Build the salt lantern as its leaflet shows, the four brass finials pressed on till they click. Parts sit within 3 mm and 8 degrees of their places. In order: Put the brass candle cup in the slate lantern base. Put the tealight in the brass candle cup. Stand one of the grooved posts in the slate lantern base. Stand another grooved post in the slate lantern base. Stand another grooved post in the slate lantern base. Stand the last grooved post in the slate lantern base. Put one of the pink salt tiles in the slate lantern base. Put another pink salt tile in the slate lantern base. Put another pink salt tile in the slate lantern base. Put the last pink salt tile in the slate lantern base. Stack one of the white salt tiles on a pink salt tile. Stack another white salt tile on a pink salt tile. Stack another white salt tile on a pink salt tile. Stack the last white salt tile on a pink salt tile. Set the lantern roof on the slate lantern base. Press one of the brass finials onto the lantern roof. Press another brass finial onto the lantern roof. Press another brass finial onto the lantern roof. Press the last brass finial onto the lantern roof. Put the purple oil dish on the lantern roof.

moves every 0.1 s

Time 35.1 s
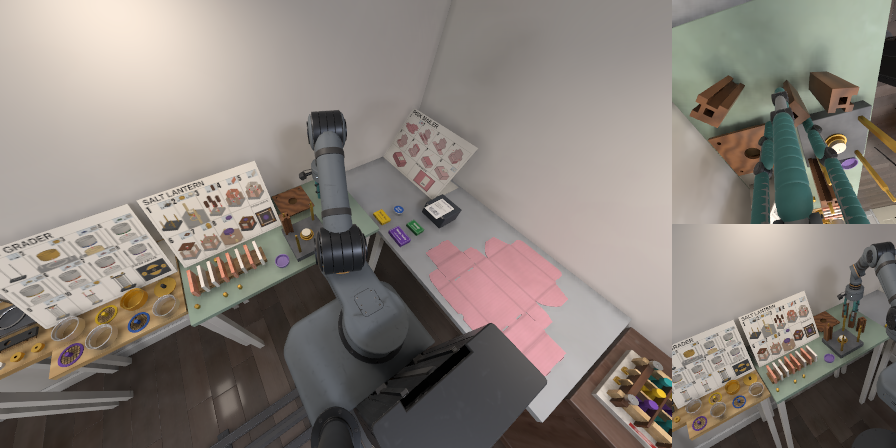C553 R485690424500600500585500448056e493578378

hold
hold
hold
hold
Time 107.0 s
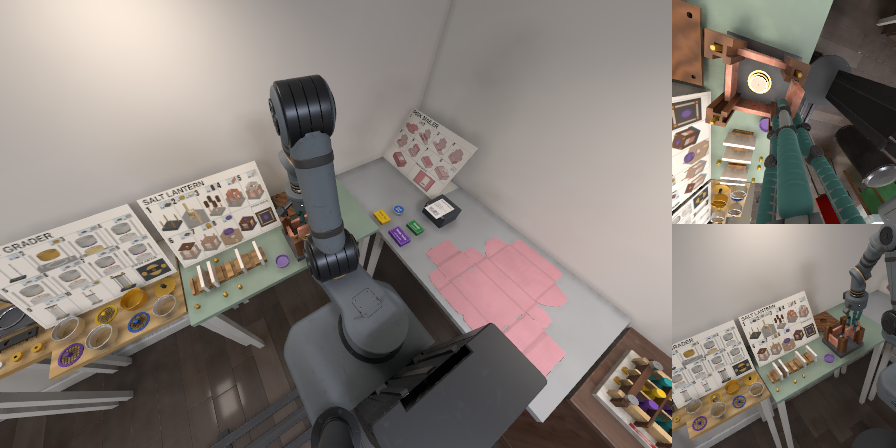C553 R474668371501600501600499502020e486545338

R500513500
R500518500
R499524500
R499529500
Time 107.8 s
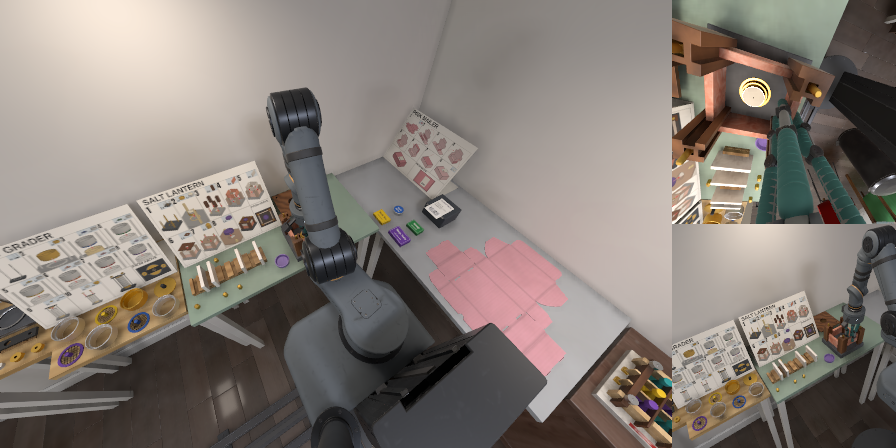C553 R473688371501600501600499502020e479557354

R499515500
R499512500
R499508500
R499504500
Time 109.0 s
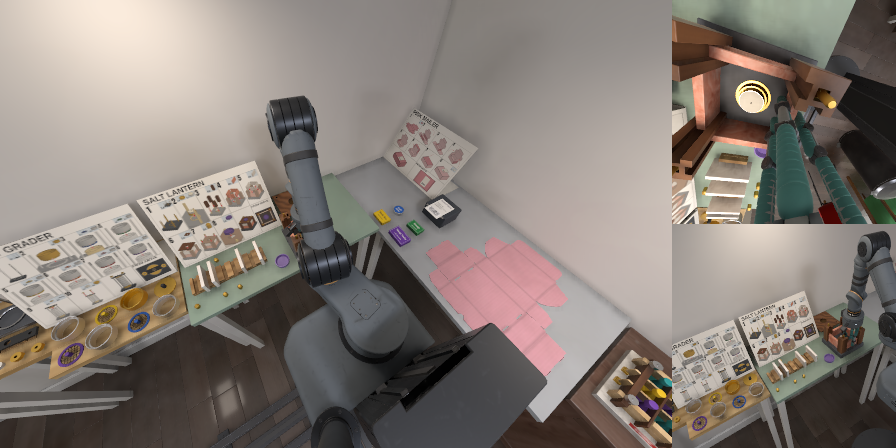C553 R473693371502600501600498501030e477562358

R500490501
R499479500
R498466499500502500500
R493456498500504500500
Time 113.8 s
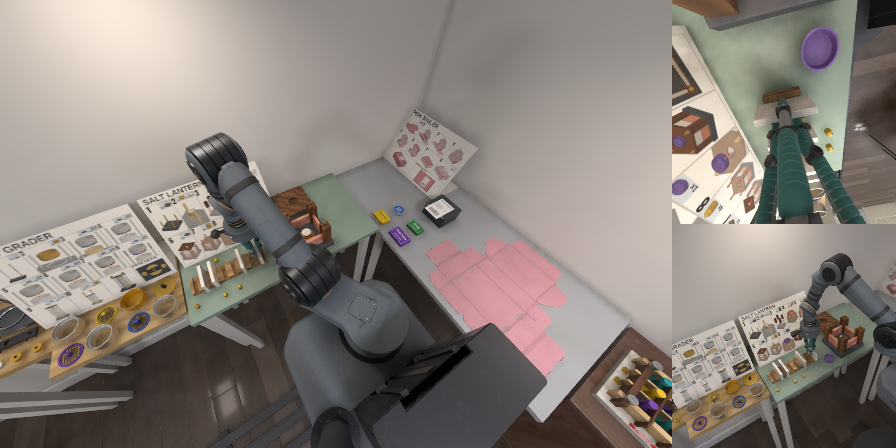C553 R419695359500600500588500452020e442571339

R509474503
R519465508500500500500
R529459513
R537455516
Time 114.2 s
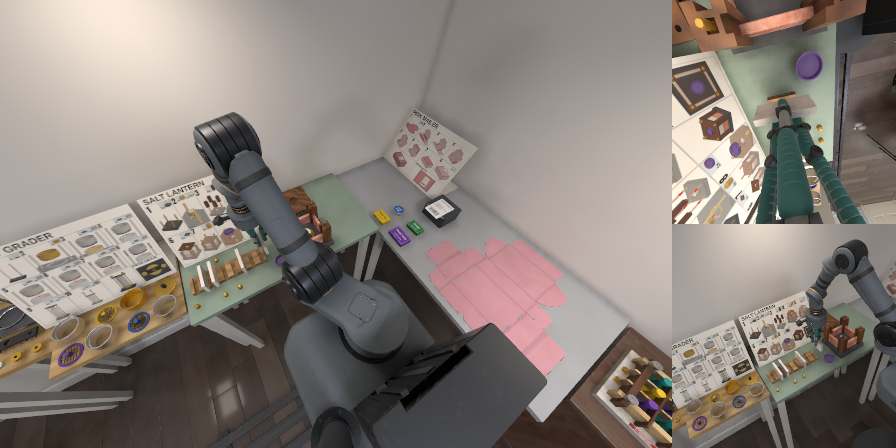C553 R428679364499600500588501452020e452560337

R540455517
R540459516
R537464515
R533471514
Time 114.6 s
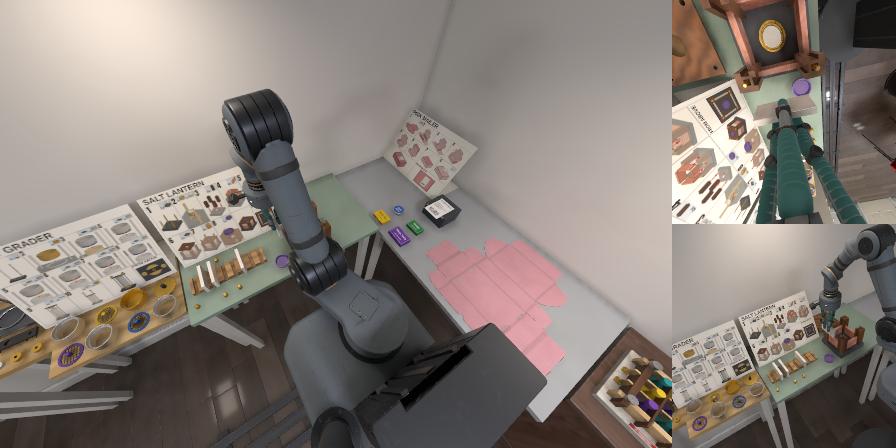C553 R444662371499600500588501452020e468549335

R529479513
R523491511
R516502508
R508507504
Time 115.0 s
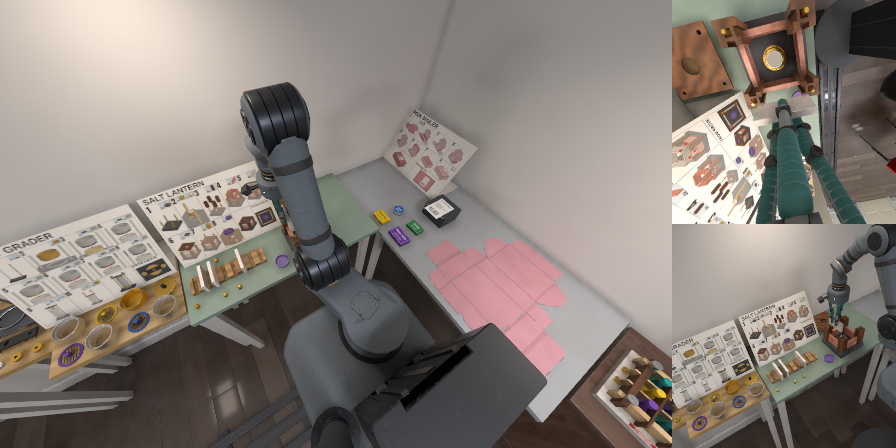C553 R452660375499600500588501452020e475547335

R502507501
R500504499
hold
hold
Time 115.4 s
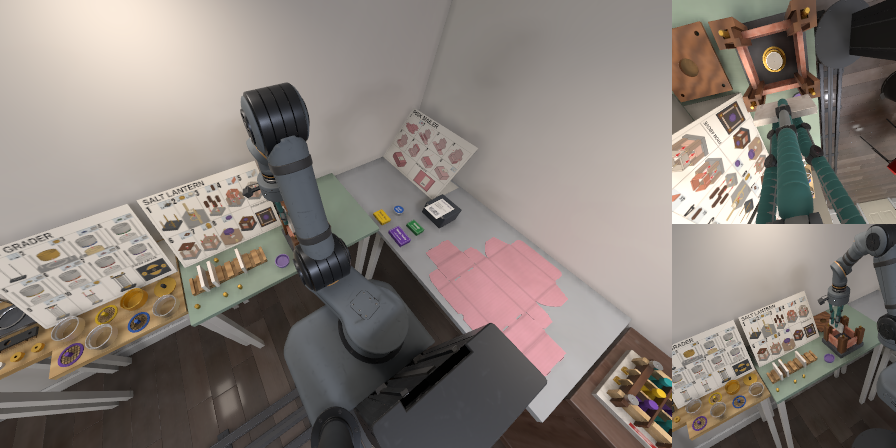C553 R453661375499600500588500452020e475548337

hold
hold
R500503500
R500507500
R500511500
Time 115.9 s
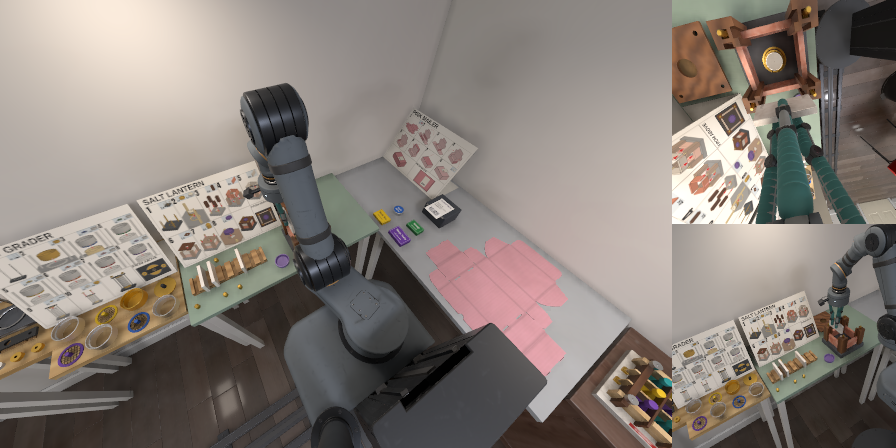C553 R453663375500600500588500452020e475548337

R500512500
R500512499
R500511499
R500514500
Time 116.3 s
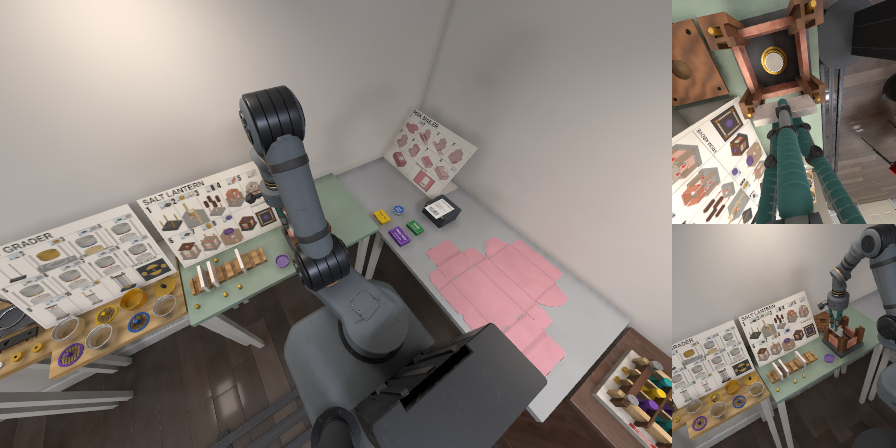C553 R453669374500600500588500452020e473550340

R500518500
R500519500
R500518500500500500500
R500516499
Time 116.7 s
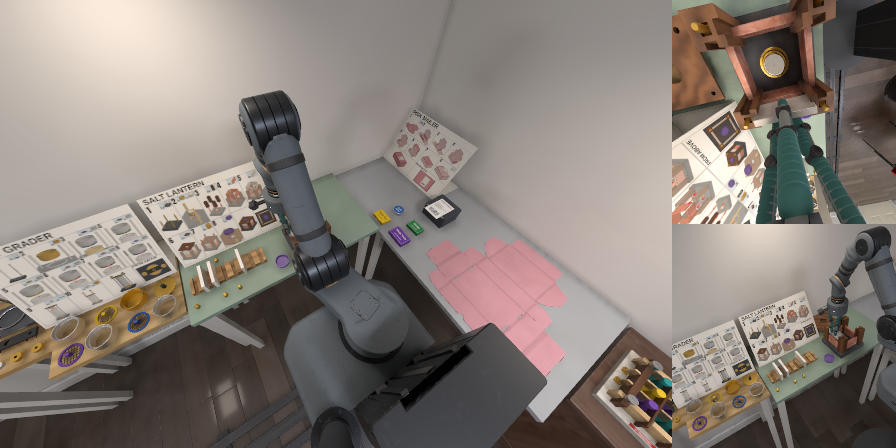C553 R453677374500600499588500452020e470554345

R500513499
R500508500
R500504500
hold
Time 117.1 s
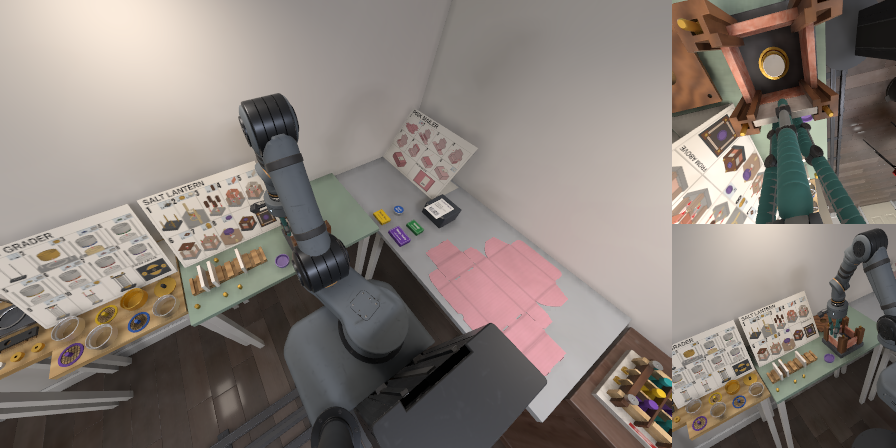C553 R453680375500600500588500452020e468556347

hold
R500502500500500500510
hold
hold
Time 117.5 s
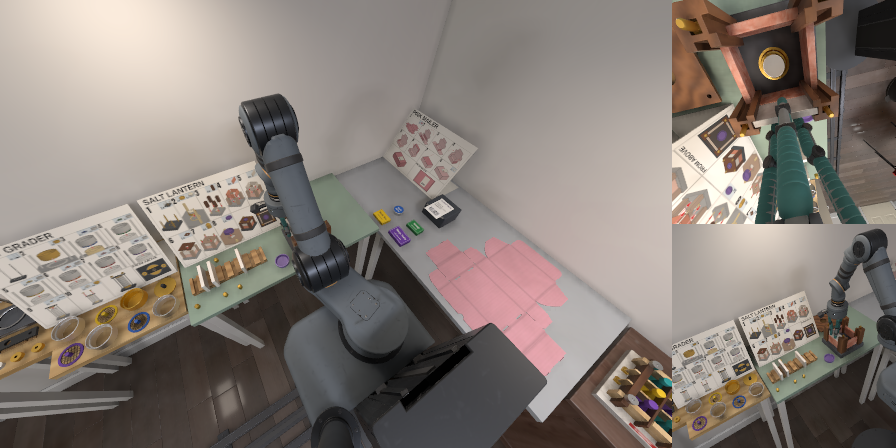C553 R453681374500600500588500452028e468556347

hold
R500499500
R500493500
R500487500
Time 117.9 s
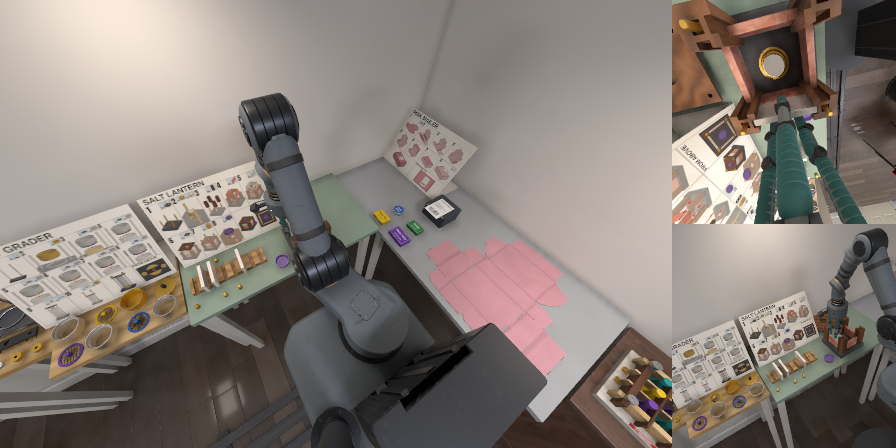C553 R453679374500600500588500452030e469556347

R497480499
R492478496
R480485491
R467496484500500499503
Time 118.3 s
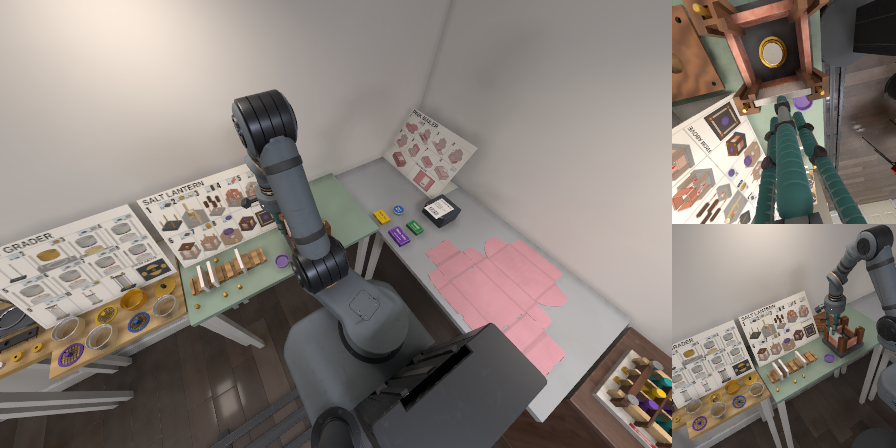C553 R446671372500600500588500452030e469552341

R453506479
R445512475500500500500
R443516473
R445519473
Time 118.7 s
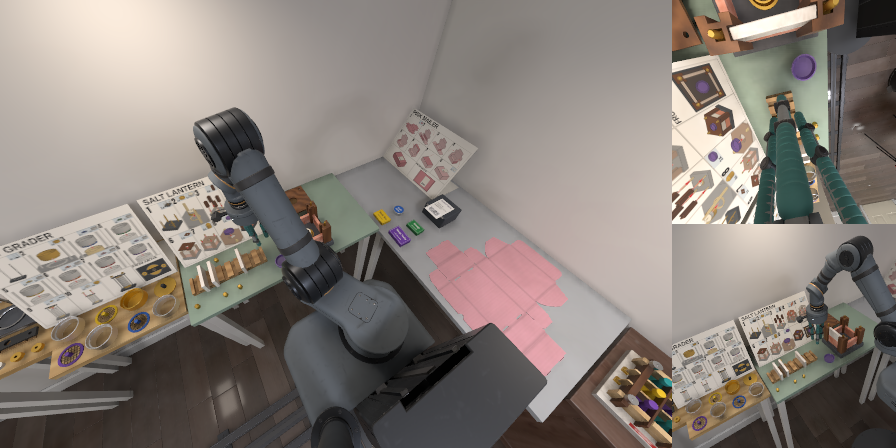C553 R424677361501600500588499452033e454557335

R448521475
R454520479
R463519483
R472517488
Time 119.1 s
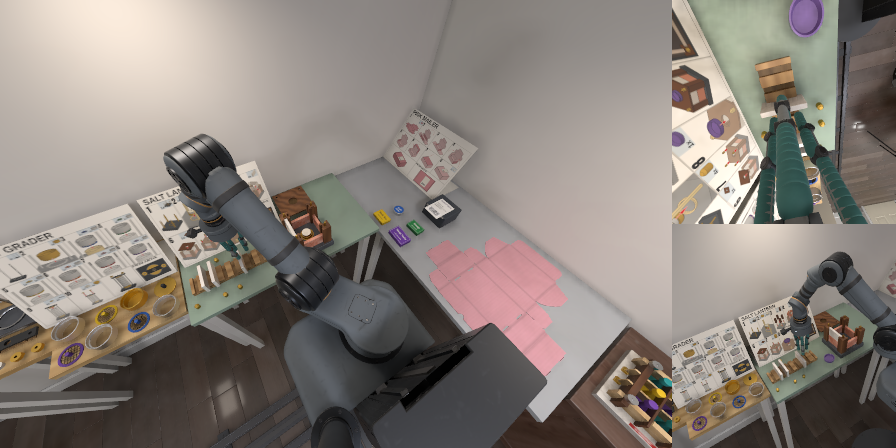C553 R407685352501600500588499452033e439566330

R483513493
R492509497
R497505499
hold
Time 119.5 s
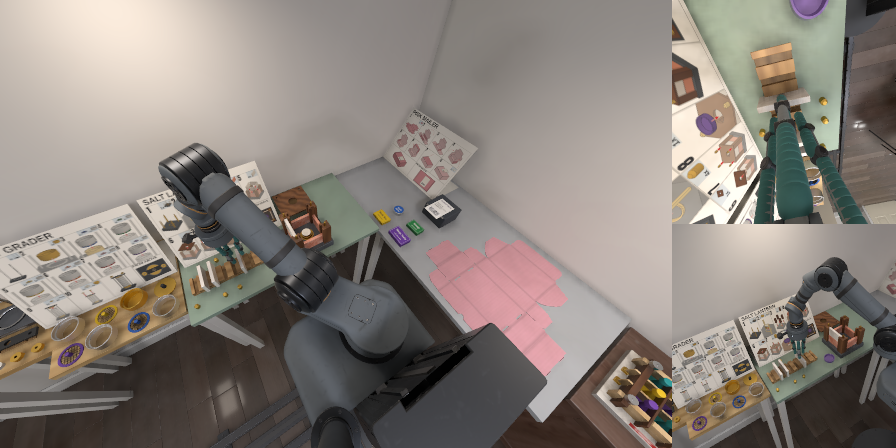C553 R403689350500600500588500452033e435570329

hold
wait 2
R500504500
R500508500500500501500
R500513500
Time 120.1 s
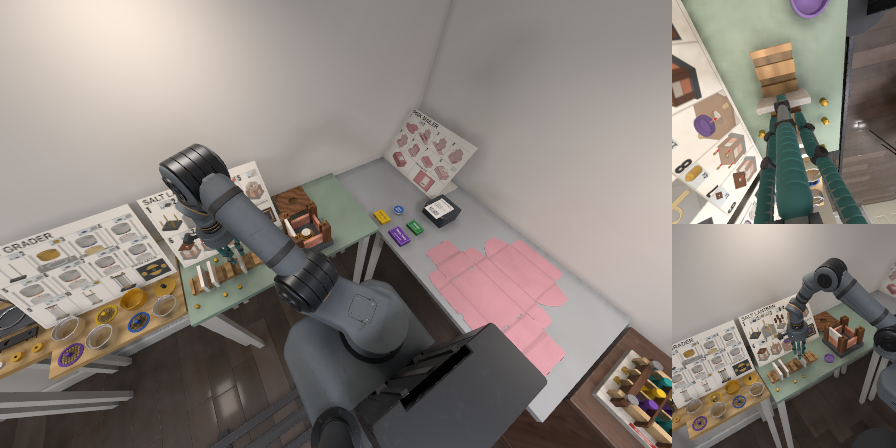C553 R403691350500600500588500452033e435571330

R500516500
R500516500
R499513500
R500509500
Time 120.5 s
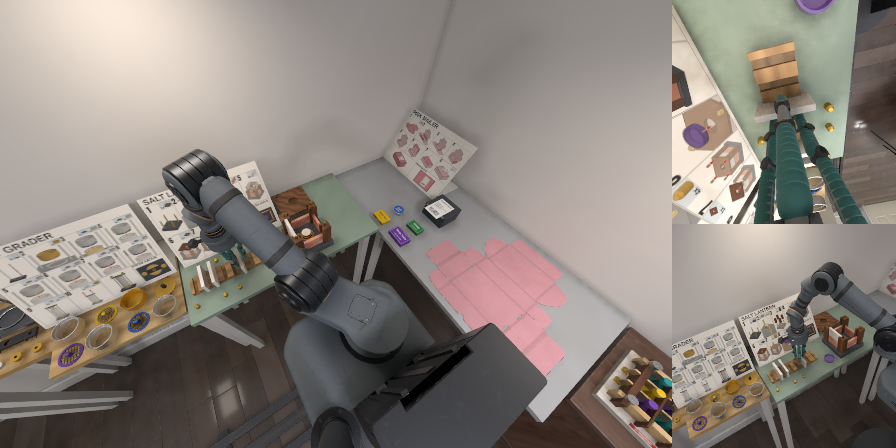C553 R403697350500600500588500452033e433575331

R500506500
hold
hold
hold
R500500500500500500478
